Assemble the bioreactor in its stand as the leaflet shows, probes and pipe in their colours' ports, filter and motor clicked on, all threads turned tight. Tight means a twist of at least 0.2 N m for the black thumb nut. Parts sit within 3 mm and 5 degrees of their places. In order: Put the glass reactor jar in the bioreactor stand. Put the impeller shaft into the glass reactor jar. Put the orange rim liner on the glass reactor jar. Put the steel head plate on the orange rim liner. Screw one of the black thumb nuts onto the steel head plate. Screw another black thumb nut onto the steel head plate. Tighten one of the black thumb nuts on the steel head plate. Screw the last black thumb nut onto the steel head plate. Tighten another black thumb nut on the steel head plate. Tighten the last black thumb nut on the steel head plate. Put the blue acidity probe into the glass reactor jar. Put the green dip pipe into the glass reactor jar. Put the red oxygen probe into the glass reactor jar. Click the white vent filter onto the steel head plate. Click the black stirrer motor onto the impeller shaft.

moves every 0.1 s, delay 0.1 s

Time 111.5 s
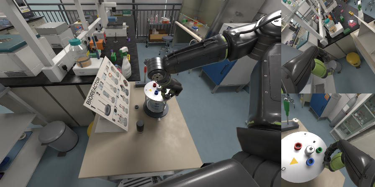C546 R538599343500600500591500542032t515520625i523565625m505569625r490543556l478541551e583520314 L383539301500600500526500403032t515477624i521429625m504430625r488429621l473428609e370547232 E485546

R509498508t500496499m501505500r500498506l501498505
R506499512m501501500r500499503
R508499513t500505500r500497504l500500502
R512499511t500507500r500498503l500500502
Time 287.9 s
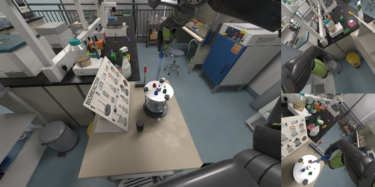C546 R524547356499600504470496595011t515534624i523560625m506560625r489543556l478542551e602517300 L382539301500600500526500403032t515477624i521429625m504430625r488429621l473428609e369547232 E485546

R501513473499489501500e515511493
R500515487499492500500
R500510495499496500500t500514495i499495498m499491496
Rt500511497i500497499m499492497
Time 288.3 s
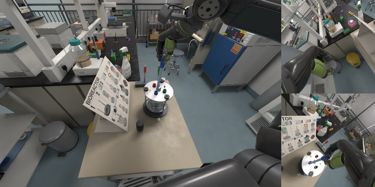C546 R524552349499600503459496591011t515534624i523560625m506560625r489543556l478542551e606521298 L382539301500600500526500403032t515477624i521429625m504430625r488429621l473428609e369547232 E485546

R501499499
hold
hold
hold
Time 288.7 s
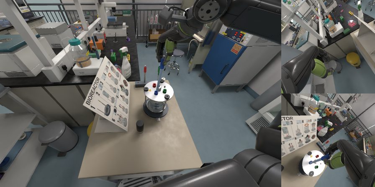C546 R524552349498600503459496591011t515534624i524560625m506560626r489543556l478542551e606521298 L382539301500600500526500403032t515477624i521429625m504430625r488429621l473428609e369547232 E485546

hold
R500503500
R499506501
R500506501
R500505500
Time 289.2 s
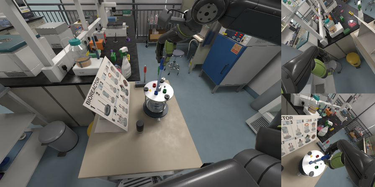C546 R524554349499600503459497591011t515534624i524560625m506560626r489543556l478542551e606521298 L382539301500600500526500403032t515477624i521429625m504430625r488429621l473428609e369547232 E485546

R500505500
R501505499
R501505499
R501505499
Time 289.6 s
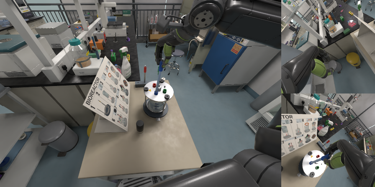C546 R524557349498600503459496591011t515534624i524560625m506560626r489543556l478542551e607522298 L382539301500600500526500403032t515477624i521429625m504430625r488429621l473428609e369547232 E485546

R501503499
hold
hold
R500507498501500500500
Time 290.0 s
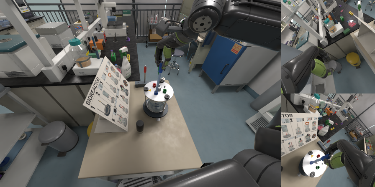C546 R524558349498600503459497591011t515534624i524560625m506560626r489543556l478542551e607523299 L382539301500600500526500403032t515477624i521429625m504430625r488429621l473428609e369547232 E485546

R499515497501500499500
R498519497501500498500
R498518498502500498500
R499520497e500504502
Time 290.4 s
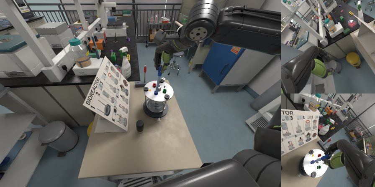C546 R523565349501600505458496591011t515534624i524560625m506560626r489543556l478542551e606525300 L382539301500600500526500403032t515477624i521429625m504430625r488429621l473428609e369547232 E485546

R499522497e500504502
R500524498501500500500
R500526498
R500526498
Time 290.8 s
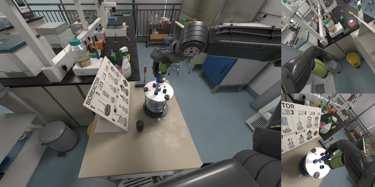C546 R522575348501600506458495591011t515534624i524560625m506560626r489543556l478542551e607528301 L382539301500600500526500403032t515477624i521429625m504430625r488429621l473428609e369547232 E485546

R500526499501500499500
R500524499
R500520498
R501514499
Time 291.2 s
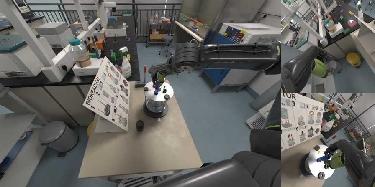C546 R522586348503600507458495591011t515534624i524560625m506560626r489543556l478542551e606532303 L382539301500600500526500403032t515477624i521429625m504430625r488429621l473428609e369547232 E485546

R501508499
R501503499
R501500499
hold
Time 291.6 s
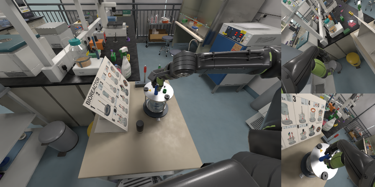C546 R522590348503600507458495591011t515534624i524560625m506560626r489543556l478542551e606533304 L382539301500600500526500403032t515477624i521429625m504430625r488429621l473428609e369547232 E485546

Rt499511496i499497499m500492496
Rt499508497i499498499m500494497
Rt500503499i500499500m500498499
R501498499t500499500i500501500m500501500
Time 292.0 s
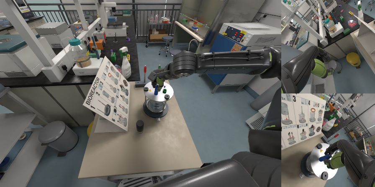C546 R522590348503600507458495591012t515533624i524560625m506560625r489543556l478542551e606533304 L382539301500600500526500403032t515477624i521429625m504430625r488429621l473428609e369547232 E485546

Rt500497500i500503500m500503500
Rt500495500i500505500m500505500
Rt500492500i500508500m500508500r500498504l501498504
Rt500495500i500505500m500506500r500499503l500499503
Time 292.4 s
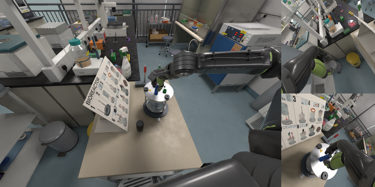C546 R522590348502600507458495591023t515528624i524566625m506566626r490543557l478541552e606533304 L382539301500600500526500403032t515477624i521429625m504430625r488429621l473428609e369547232 E485546

Rm501503499r500498507l501498506
Ri500500501m501500500r500500504l500499503
Rr500500504l500500503
Rr500500502l500500502
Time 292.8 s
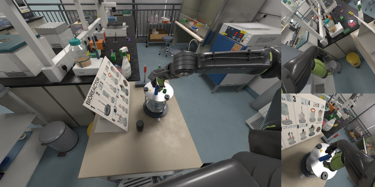C546 R522590348502600507458495591028t515525624i524568626m507569626r490541563l478540557e606533304 L382539301500600500526500403032t515477624i521429625m504430625r488429621l473428609e369547232 E485546

Rr500500502l501499502
Rl501500501
R500497499t500499501i500501500m500501500r500500501l501500501e499495499
R500487499r500499501
R501475500t500499500
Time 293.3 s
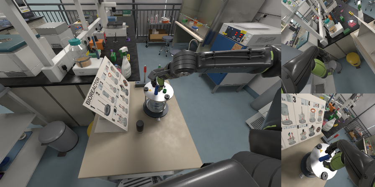C546 R522587348502600507458495591029t515524625i524569626m507569626r490541565l479539559e606531303 L382539301500600500526500403032t515477624i521429625m504430625r488429621l473428609e369547232 E485546

R502466503500501500500r500499501
R504464510499502501500
R506474526499503501500
R509488542499503501500e491496507
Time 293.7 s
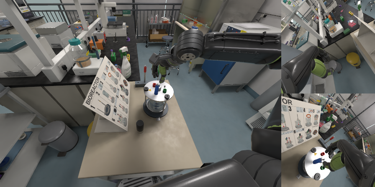C546 R523574354502600506461495592030t515524624i524569626m507569626r490540566l479539559e605527302 L382539301500600500526500403032t515477624i521429625m504430625r488429621l473428609e369547232 E485546

R510498549499503500500e489499510
R511502550500503501500e487502512
R510507549500503501500e486505514
R511511548500503501500e484505515
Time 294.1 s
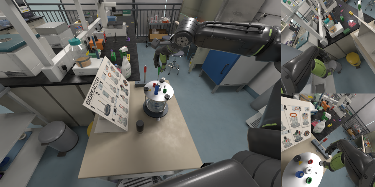C546 R527575376501600504465496594030t515524624i524569626m507569626r490540566l479539559e600528307 L382539301500600500526500403032t515477624i521429625m504430625r488429621l473428609e369547232 E485546

R510516547500503501500
R510519546500503501500
R509521546500503501500
R509521546501504501500
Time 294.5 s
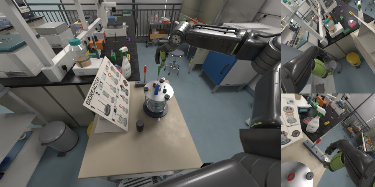C546 R531583396500600503469497595030t515524624i524569626m507569626r490540566l479539559e592532315 L382539301500600500526500403032t515477624i521429625m504430625r488429621l473428609e369547232 E485546

R509520543501503501500
R509518539500503501500
R507514531
R505510521501502500500
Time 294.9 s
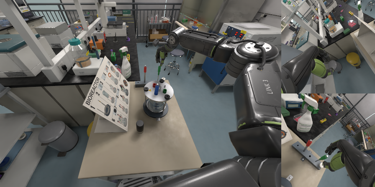C546 R535591413499600502473497596030t515524624i524569626m507570626r490540566l479539559e580540321 L383539301500600500526500403032t515477624i521429625m504430625r488429621l473428609e369547231 E485546

R503505510
hold
hold
hold
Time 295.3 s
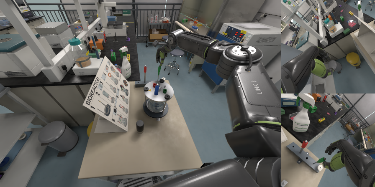C546 R536592416499600503474497597030t515524624i524569626m507570626r490540566l479539559e578541323 L383539301500600500526500403032t515477624i521429625m504430625r488429621l473428609e369547231 E485546

hold
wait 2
R500499499
hold
hold
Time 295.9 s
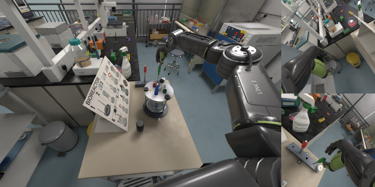C546 R535592416500600504475496597030t515524624i524569626m507570626r490540566l479539559e578541323 L383539301500600500526500403032t515477624i521429625m504430625r488429621l473428609e369547231 E485546

hold
R503506498500500501500
R505513498e502503499
R505517498e501505500
R503516499
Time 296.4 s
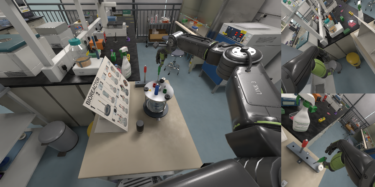C546 R536596416499600504474496597030t515524624i524569626m507570626r490540566l479539559e579542322 L383539301500600500526500403032t515477624i521429625m504430625r488429621l473428609e369547231 E485546

R501514499
R501509499
hold
R501501498
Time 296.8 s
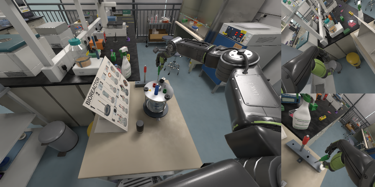C546 R537601416499600503475496597030t515524624i524569626m507570626r490540566l479539559e579545323 L383539301500600500526500403032t515477624i521429625m504430625r488429621l473428609e369547231 E485546

hold
hold
hold
Rt500511500i500494500m500489500
R501498498
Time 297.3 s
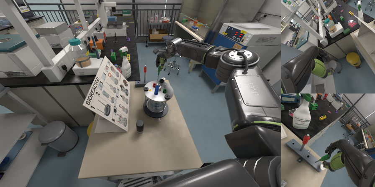C546 R537602416499600503475496597026t515526624i524568626m507567626r490540566l479539559e579545323 L383539301500600500526500403032t515477624i521429625m504430625r488429621l473428609e369547231 E485546

Rt500505500i500493500m500494500
Rm500498499
Rt501507498i499496499m499495498r500500499
Rt502514495i499494497m499492496r500500497l500500498
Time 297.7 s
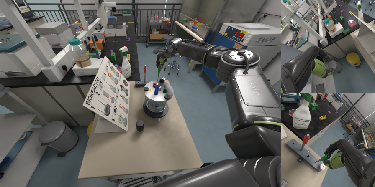C546 R537601415499600503474496597014t515532625i524561626m506561626r490540566l479539559e579545323 L383539301500600500526500403032t515477624i521429625m504430625r488429621l473428609e369547231 E485546

Rt502519493i499493497m499491496
Rt501514495i499495498m500493497r500500497l501500497
R501497499t500510497i499496499m500494498r500500497
R501487498l501501498
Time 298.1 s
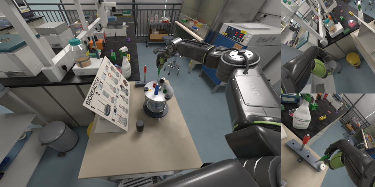C546 R537601416499600503475496597011t516534624i523560625m506560625r490540562l479539556e579545322 L383539301500600500526500403032t515477624i521429625m504430625r488429621l473428609e369547231 E485546

R500476498t499510497r500500497l500500498
R500468494l500500498
R500463489r500501497l500500498
R501459479e514477490
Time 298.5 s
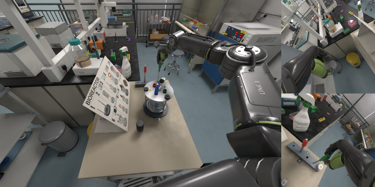C546 R536589413499600504475496597011t515534624i523560625m506560626r490540559l479540554e581539321 L383539301500600500526500403032t515477624i521429625m504430625r488429621l473428609e369547231 E485546

R502456469r500501498l500501498e521473484
R502454464t500511497m500493497r500501498
R501454463t500513496i499495498m500492496
R500454463t500515495i499494498m500491496r500501499l500501499
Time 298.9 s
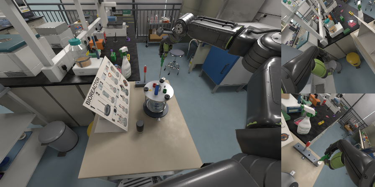C546 R537570400498600504475496597011t515534624i523560625m506560625r490541557l478541552e591529313 L383539301500600500526500403032t515477624i521429625m504430625r488429621l473428609e369547232 E485546

R500455463t500516495r500501499
R501459459r500502499e515482481
R501466454
R501478448500500499500
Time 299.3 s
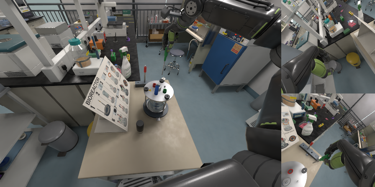C546 R537553383498600504475496597011t515534624i523560625m507560625r490543556l478541551e599522305 L382539301500600500526500403032t515477624i521429625m504430625r488429621l473428609e369547232 E485546

R502488445
R502496444e522501479
R501501447e519502481
R501503458e514503486
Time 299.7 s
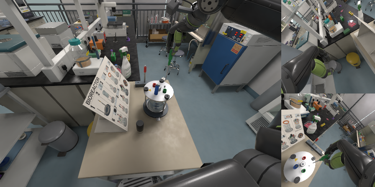C546 R537550360499600505475495597011t515534624i523560625m507560625r490543556l478541551e609522296 L382539301500600500526500403032t515477624i521429625m504430625r488429621l473428609e369547232 E485546

R500502470
R500501484
Rt499513495i499495498m499492496
Rt498511496i500496499m499493497
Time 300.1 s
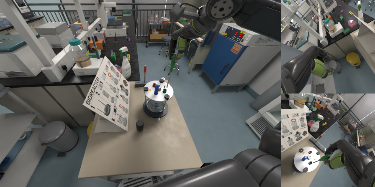C546 R537551352499600504475496597011t515534624i523560625m506560625r490543556l478541551e611523293 L382539301500600500526500403032t515477624i521429625m504430625r488429621l473428609e369547232 E485546

Rt498510497i500497499
Rt499510497
hold
hold
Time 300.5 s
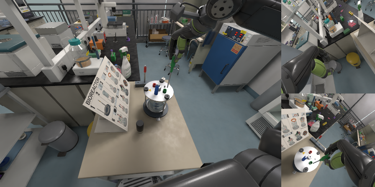C546 R537551352499600503474496597011t514534624i524560625m506560625r490543556l478541551e611523293 L382539301500600500526500403032t515477624i521429625m504430625r488429621l473428609e369547232 E485546

hold
R498502498
R495506498
R494507498
R495506498
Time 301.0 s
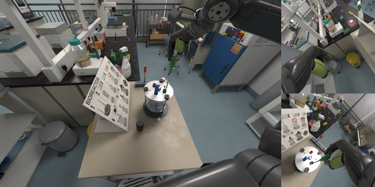C546 R535553352499600503474497597011t514534624i524560625m506560625r490543556l478541551e610523294 L382539301500600500526500403032t515477624i521429625m504430625r488429621l473428609e369547232 E485546

R497506498
R499506498
R501506499
R501505499
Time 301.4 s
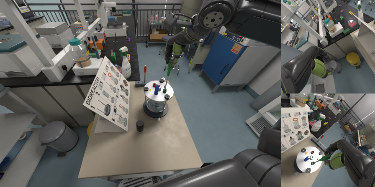C546 R534556351499600503474497597011t514534624i524560625m506560625r490543556l478541551e610524295 L382539301500600500526500403032t515477624i521429625m504430625r488429621l473428609e369547232 E485546

R501503499
hold
hold
hold
R501507499
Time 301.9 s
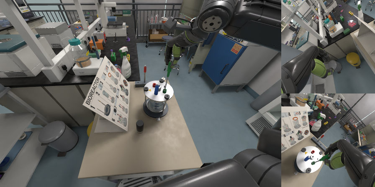C546 R534557351499600503474497597011t514534624i524560625m506560625r490543556l478541551e611524295 L382539301500600500526500403032t515477624i521429625m504430625r488429621l473428609e369547232 E485546

R502515499
R502519499500500501500
R502519500
R502520499500500501500
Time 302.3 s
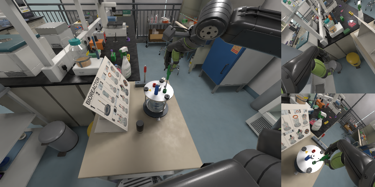C546 R534564351498600503474496597011t514534624i524560625m506560625r490543556l478541551e612528295 L382539301500600500526500403032t515477624i521429625m504430625r488429621l473428609e369547232 E485546

R502522499e502506500
R501524499
R500525499t501511497i499497499
R501527499
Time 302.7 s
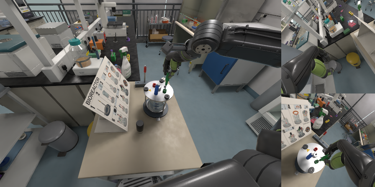C546 R534575351498600503474496597011t514534624i524560625m506560625r490543556l478541551e613531295 L382539301500600500526500403032t515477624i521429625m504430625r488429621l473428609e369547232 E485546

R501527499
R501524499500500501500
R501520499
R501514499
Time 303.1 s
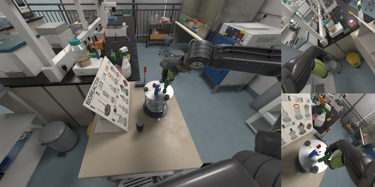C546 R534586351497600503474496597011t514534624i523560625m506560625r490543556l478541551e614536296 L382539301500600500526500403032t515477624i521429625m504430625r488429621l473428609e369547232 E485546

R500508499
R500503499
hold
hold
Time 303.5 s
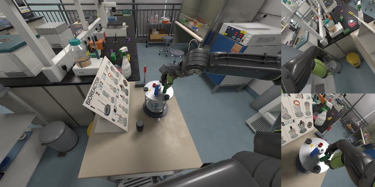C546 R534589352497600503474496597011t514534624i523560625m506560625r490543556l478541551e614537297 L382539301500600500526500403032t515477624i521429625m504430625r488429621l473428609e369547232 E485546

Rt500505498i500498499m500496498
R501499499t499500500i500499500m500499500
Rt500498500i500502500m500502500
Rt500496500i500505500m500504500
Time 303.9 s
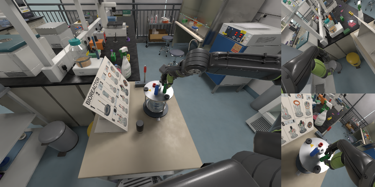C546 R534589352497600503474496597013t514532624i524560625m506561625r490543556l478541551e614537296 L382539301500600500526500403032t515477624i521429625m504430625r488429621l473428609e369547232 E485546

Rt501493500i500508500m500508500r500499502l500499501
Rr500496503l501497503
Rm500504500r500499505l501498505
Rr500499504
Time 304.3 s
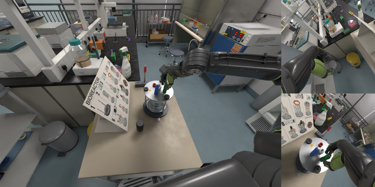C546 R534589351497600503474496597027t515526624i524568625m506569626r490541558l478539553e614537296 L382539301500600500526500403032t515477624i521429625m504430625r488429621l473428609e369547232 E485546

Rr499501505
R500498499i500500501l500500502
Rr500500503
Rl500500502
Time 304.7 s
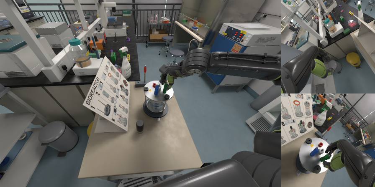C546 R534589351497600503474496597028t515525624i524568625m506569625r490541564l478539557e614537297 L382539301500600500526500403032t515477624i521429625m504430625r488429621l473428609e369547232 E485546

R501499499r500500502
Rt500499500i500501500r500499501l501500502
R501492499r500499501e499494499
R501480499
R499470501500501500500
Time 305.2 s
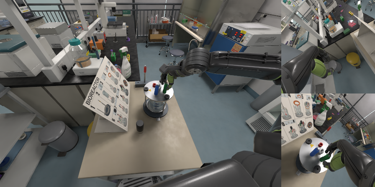C546 R534587352497600503474496597030t515524624i524569626m506569625r490540566l479539559e614535296 L382539301500600500526500403032t515477624i521429625m504430625r488429621l473428609e369547232 E485546

R498464505
R493469517500502499500
R486482533500503499500e475481519
R481494544500504499500e468484525
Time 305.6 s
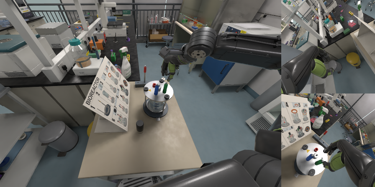C546 R532574357498600503477496597030t515524624i524569626m506569625r490540566l479539560e608528301 L382539301500600500526500403032t515477624i521429625m504430625r488429621l473428609e369547232 E485546

R480500547500504500500e466490526
R481505545501503500500e466495525
R482509544501503500500
R482514543501504500500
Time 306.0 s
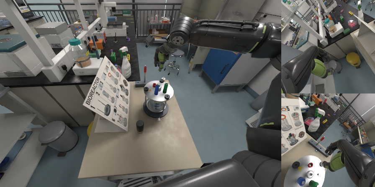C546 R524575377499600503482497598030t515524624i524569626m506569625r490540566l479539560e593525311 L382539301500600500526500403032t515477624i521429625m504430625r488429621l473428609e369547232 E485546

R482518543501504500500
R483520543501503500500
R483521542501503500500e459514520
R484521540501503500500e457515518
